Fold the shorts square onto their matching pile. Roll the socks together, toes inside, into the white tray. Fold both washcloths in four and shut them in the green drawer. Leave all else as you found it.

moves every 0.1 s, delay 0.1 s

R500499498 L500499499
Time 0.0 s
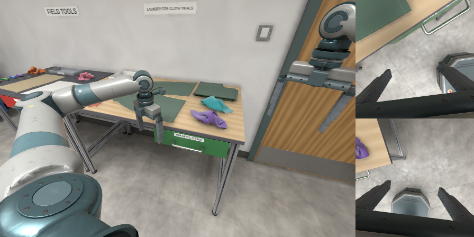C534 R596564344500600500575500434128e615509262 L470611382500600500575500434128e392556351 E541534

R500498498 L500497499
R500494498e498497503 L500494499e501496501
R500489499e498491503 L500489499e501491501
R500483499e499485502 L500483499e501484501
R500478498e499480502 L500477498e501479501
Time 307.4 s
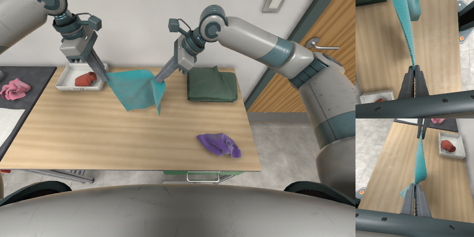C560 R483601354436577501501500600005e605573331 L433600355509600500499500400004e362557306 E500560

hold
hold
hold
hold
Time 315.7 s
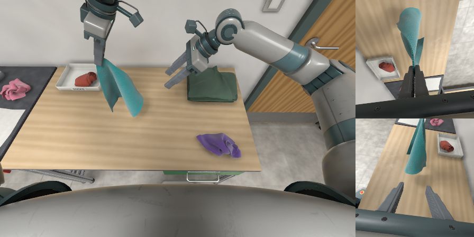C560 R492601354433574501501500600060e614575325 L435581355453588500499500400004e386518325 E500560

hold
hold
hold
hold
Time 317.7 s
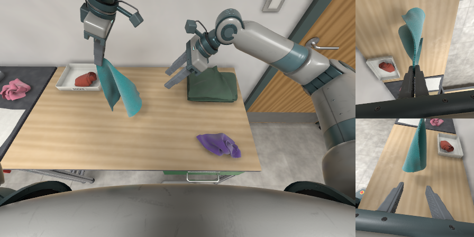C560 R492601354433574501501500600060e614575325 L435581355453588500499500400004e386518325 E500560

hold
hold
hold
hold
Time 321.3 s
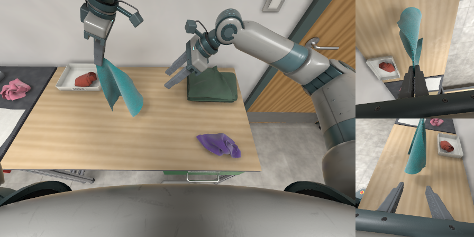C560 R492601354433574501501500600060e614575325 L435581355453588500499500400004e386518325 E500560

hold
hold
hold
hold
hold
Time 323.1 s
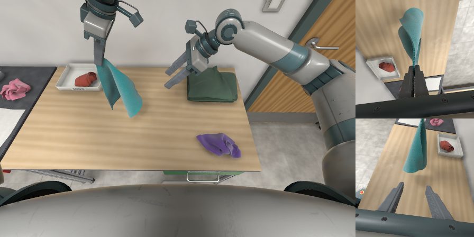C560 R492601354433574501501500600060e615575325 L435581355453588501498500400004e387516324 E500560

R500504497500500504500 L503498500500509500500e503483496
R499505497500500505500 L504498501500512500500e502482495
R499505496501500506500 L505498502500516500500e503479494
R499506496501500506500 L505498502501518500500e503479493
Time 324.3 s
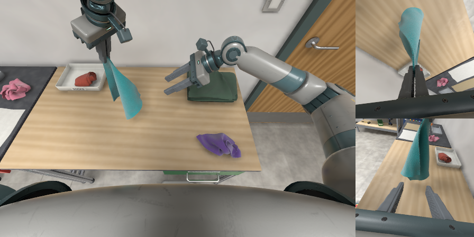C560 R491608352418557501501500600060e621590314 L440580359463588529438500421004e384502317 E500560

R497507495501500507500 L507498503500524500500
R498506496501500506500 L506498504500525500500
R497506496500500506500 L507498504500525499500
R495505496500500505500 L507498503500524499500
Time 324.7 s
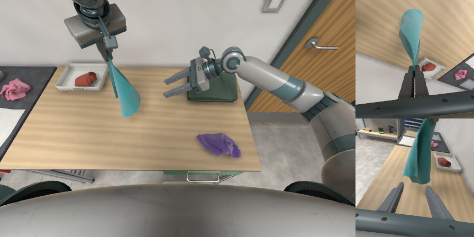C560 R490611351414551501501500600060e621595310 L442580360472588538418499442004e379504314 E500560

R493506496500499505500 L507498503500524499500
R491505496500499505500 L507498503500524500500
R489506495500499505500 L507498504501524500500
R487506495500498505500 L507498504501525500500
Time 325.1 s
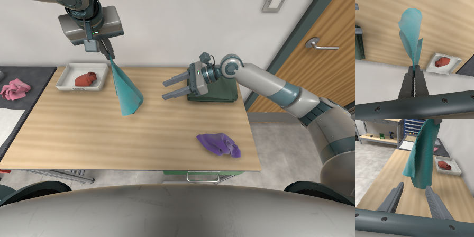C560 R488613350411546500500500600060e620599309 L445579362485588544405500468004e373508310 E500560

R486506495500498506500 L507498504500525500500
R485506495499497506500 L506497504500524500500
R484507495499497505500 L507498504500524499500
R483506495499497505500 L507498503500524499500
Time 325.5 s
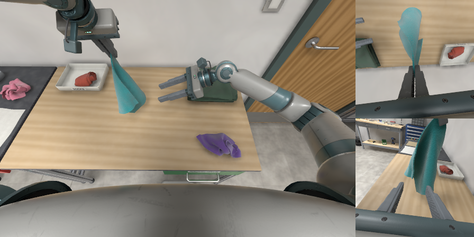C560 R482616348408539497497501600060e616604308 L447579364500588547400500500004e367511306 E500560

R482505495500497505500 L507498503500523499500
R482506495500498505497 L506498503501522500500
R482505495500497505500 L506498503501519500500
R483505495500497505500 L506498502500516500500
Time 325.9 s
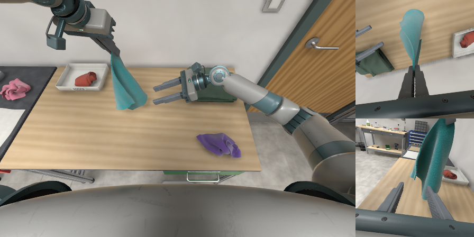C560 R477618347406534494494501600057e611609307 L449579365511588546403500523004e363515302 E500560

R484504495500497504500 L505498501500512500500
R485504496500498504500e486508501 L503498501500509499500
R486503496500498504500 L502498500500506499500
R488504496500498503500
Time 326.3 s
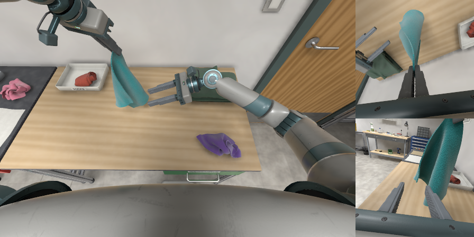C560 R471619346405529490490501600057e606613307 L450578366517588543407500537004e361517301 E500560

R490503497500498502500
R492502497500498502500
R494501498
R496500498
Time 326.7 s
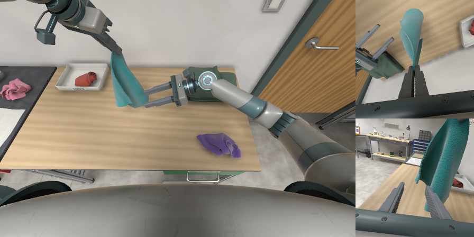C560 R467621345404527488488501599057e602615307 L450578366519588543408501539004e361517301 E500560

R498499498 L501499498500500501500
hold
hold
hold
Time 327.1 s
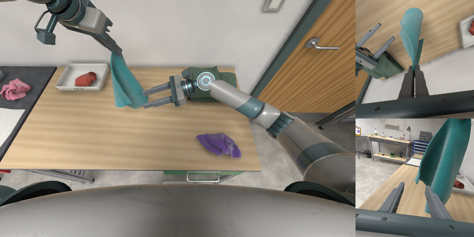C560 R466621345404526488487501599057e602615307 L450578366518588543408500538004e361517301 E500560

hold
L501499499
R501499499
hold
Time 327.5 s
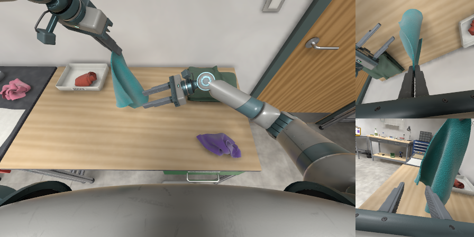C560 R466621345404526488487501599057e602615307 L450578366518588543408500538004e361517301 E500560

hold
hold
hold
hold
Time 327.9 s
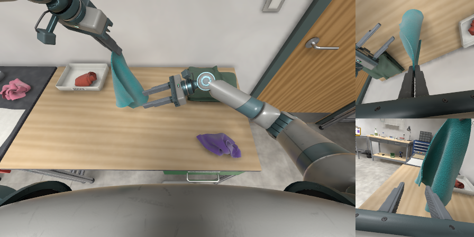C560 R466621345404526488487500599057e602615307 L450578366518588543408500538004e361517301 E500560

hold
hold
hold
hold
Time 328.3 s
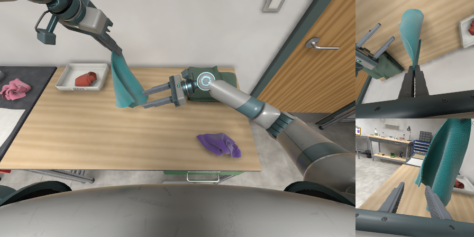C560 R466621345404526488487500599057e602615307 L450578366518588543408500538004e361517301 E500560

R501499499
hold
hold
hold
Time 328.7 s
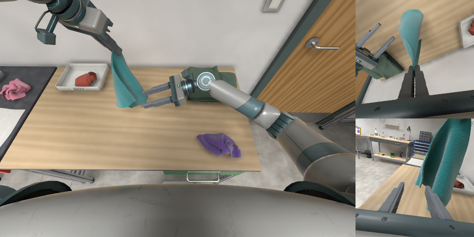C560 R466621345404526488487500599057e602615307 L450578366518588543408500538004e361517301 E500560

hold
hold
hold
hold
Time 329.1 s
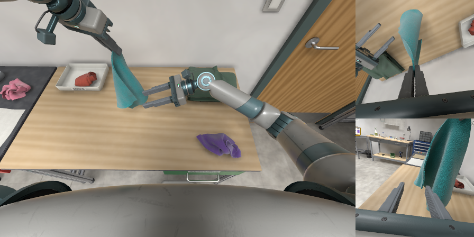C560 R466621345404526488487500599057e602615307 L450578366518588543408500538004e361517301 E500560

hold
hold
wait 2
R498500501500498501500
R495501503500496502496
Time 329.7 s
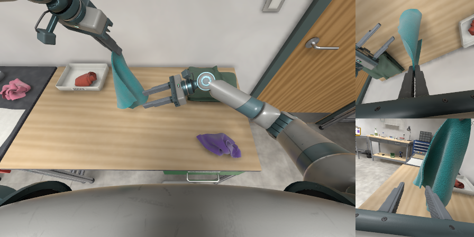C560 R466621345404526488487500599057e601615307 L450578366518588543408500538004e361517301 E500560

R491503506500494503500
R487504507500492503500
R484504507500491503500
R484503506500491503496
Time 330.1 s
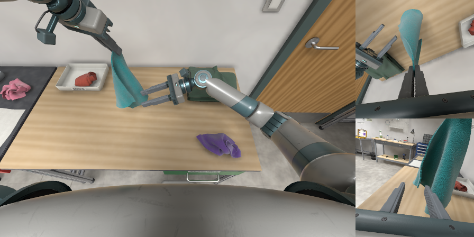C560 R463623347405523480480500598053e593617310 L450578366518588543408500538004e361517301 E500560

R485502502499492503500
R485502499499493502500
R485502496499494502500
R485502494500494502497
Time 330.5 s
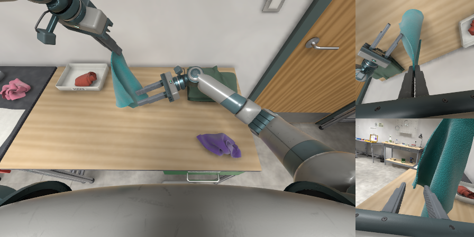C560 R457624348406520471470500595049e584617312 L450578366518588543408500538004e361517301 E500560

R486502493500494502500
R488501493500495501497
R490500494500496501500
R493500495
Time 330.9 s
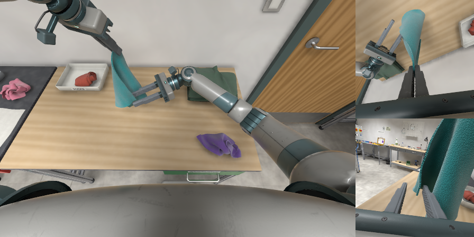C560 R452625347408518464464500593043e577618314 L450578366518588543408500538004e361517301 E500560

hold
R499500498500499500500
hold
R501499499500500500491
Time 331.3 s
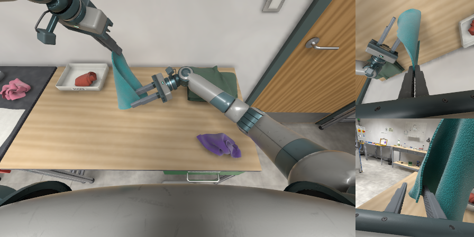C560 R451625346409518463462500593043e576618314 L450578366518588543408500538004e361517301 E500560

R501499499500500500500
hold
hold
R501498499500500500486
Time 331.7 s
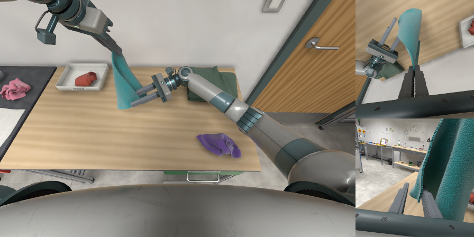C560 R451625346409518463462500593034e576618314 L450578366518588543408500538004e361517301 E500560

hold
hold
hold
R501499499500500500489
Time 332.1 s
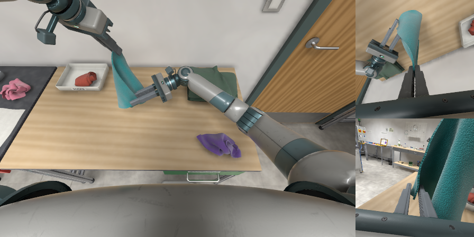C560 R451625346409518463462500593020e576617314 L450578366518588543408500538004e361517301 E500560

hold
R500499498500500500497
hold
hold
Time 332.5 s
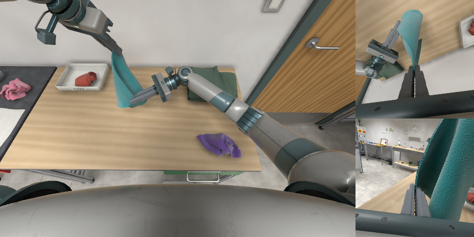C560 R451625346409518463462500593004e575617314 L450578366518588543408500538004e361517301 E500560

R501499499
hold
hold
hold
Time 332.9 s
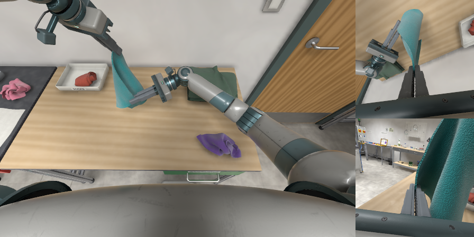C560 R450625346409518463462500593004e575617314 L450578366518588543408500538004e361517301 E500560

hold
hold
hold
hold
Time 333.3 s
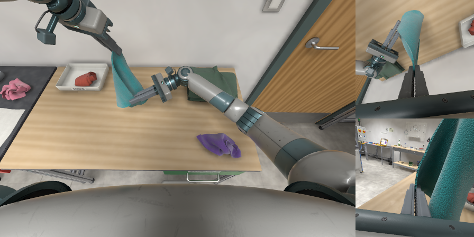C560 R450625346409518463462500593004e575617314 L450578366518588543408500538004e361517301 E500560

hold
hold
hold
hold
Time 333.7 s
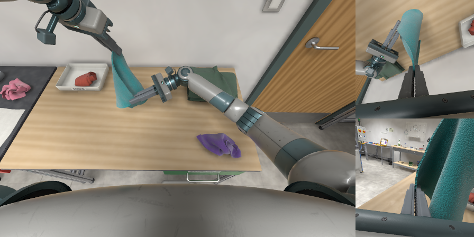C560 R450625346409518463462500593004e575617314 L450578366518588543408500538004e361517301 E500560

hold
hold
hold
hold
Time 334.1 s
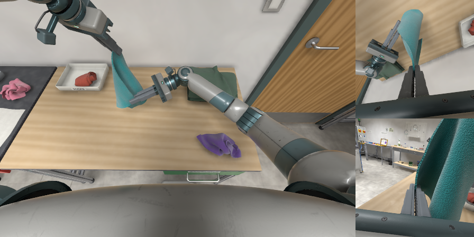C560 R450625346409518463462500593004e575617314 L450578366518588543408500538004e361517301 E500560

hold
R502499498
R503498497501500499500 L502499498500498500500
R505498495 L502499497500497500500
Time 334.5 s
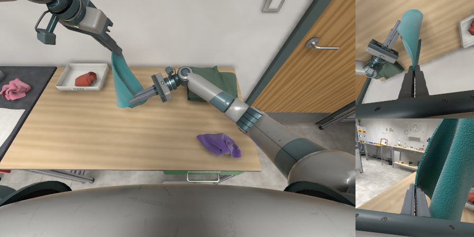C560 R451625346409518463462500593004e576617314 L450578366518588543408500538004e362517301 E500560

R508497492502500497500 L503499496500494500500
R512497489502500496500e516493503 L503498496499492501500
R516495487502500494500 L504499495498489501500
R521494485503500493500 L505499494498486501500e515488512
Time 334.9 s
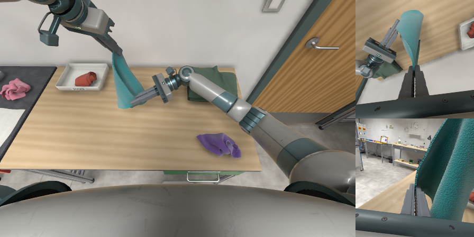C560 R453624343410522463462500593004e581616315 L451578365514589544405500531004e364515303 E500560

R526493483503499492500 L506500492497484501500
R530492483504499491500 L506499491497481501500
R535491484504498490500 L507499491497479501500
R538491486505498489500 L506500491497478501500
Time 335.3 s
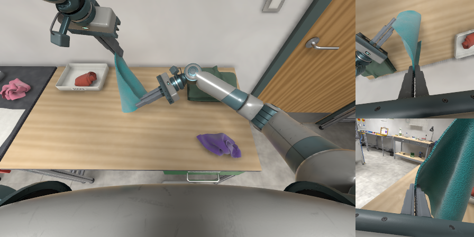C560 R463622338413534464462500593004e593611316 L453578363504591542400500509004e370510308 E500560

R540490490505498488500 L506501491496477501500
R540490493505498488500e531470508 L506501491496477500500
R540490497505497488500e528469508 L507502490496477500500
R540490501505497489500e525469508 L507502490497477500500
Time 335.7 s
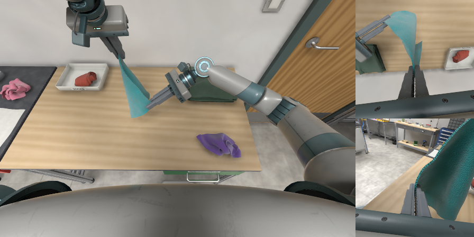C560 R475619335418546465461500592004e604601318 L454579360494592538401500485004e378506314 E500560

R540490505505497489500 L506502490497477499500
R538490508505497489500 L506502490497477499500
R536490511505497489500 L506502490497477499500
R534490513505496489500 L506503490497477499500e520495512
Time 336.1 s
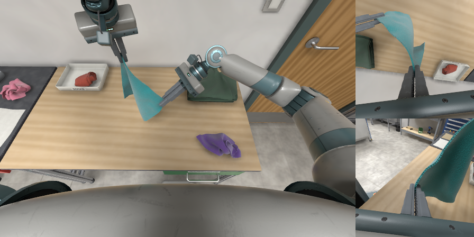C560 R488616337426558466458500591004e611592320 L456580357485594532409500459004e385504318 E500560

R532490516505496489500 L506503491497477498500e518495510
R530490519505496489500 L506503491497477498500e517496509
R528490522505496489500 L506504491497477497500e516499509
R525489523506496489500 L506504490497477497500
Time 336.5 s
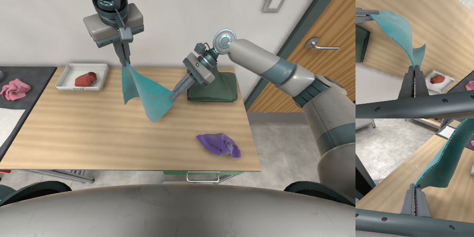C560 R499613343436569467454500589004e613582323 L458582355480595524423500436004e391502321 E500560

R521489525506495490500 L506505490497477497500
R518490526506495490500 L505505490498477497500
R515491527506495490500 L505506490498477497500
R513491527506495490500 L505506490498477497500
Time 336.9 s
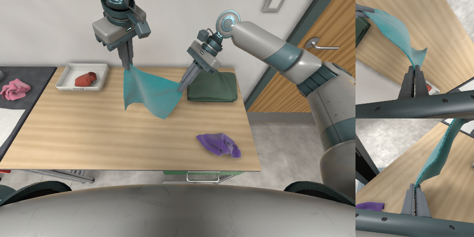C560 R506610352446578468449500586004e611574327 L460584352478596515444500417004e394502323 E500560

R509491527507495490500 L506506490498477497500
R507491527507494490500 L506506490498477497500
R504492527507494491500 L506506490499477497500e505501503
R502492526507494491500 L506506490499477497500
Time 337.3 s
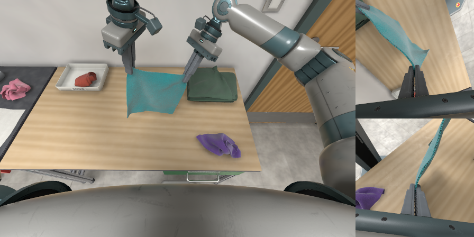C560 R509607362458586471444500583004e604566333 L462586349478597507468500405004e396503324 E500560

R499492525507494491500e473477515 L506507491500477496500
R497492524507494491500e472477514 L506507491500477496500
R495493522507493492500e471479513 L505508491500477496500
R493494521507493492500 L505508490500477496500
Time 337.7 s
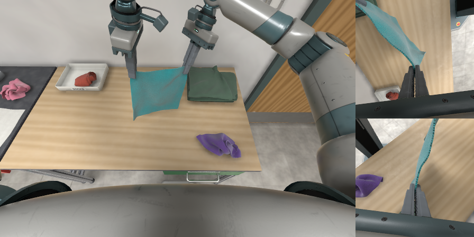C560 R509604371470592475437500577004e595559337 L464589345482598500499500400004e396504325 E500560

R492495520507493492490 L506508490500477496500
R491495518507493493500 L506509490500477496500
R490495516508492493500 L506509490501477496500
R490496514508492493500 L506509490501477497500
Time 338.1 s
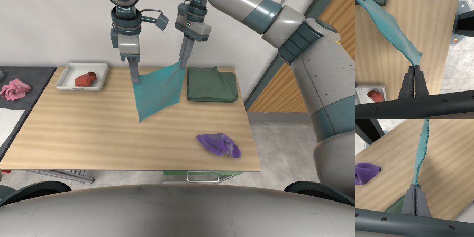C560 R507603378479596479431500573003e586553340 L466592343486599497523500403004e395505325 E500560

R489497513507491494500 L507509490501477497500
R488497511507491494500 L506510490501477497500e498502500
R488499509507491494500 L506511491502476497500
R489499507507491495500 L506511491502476497500
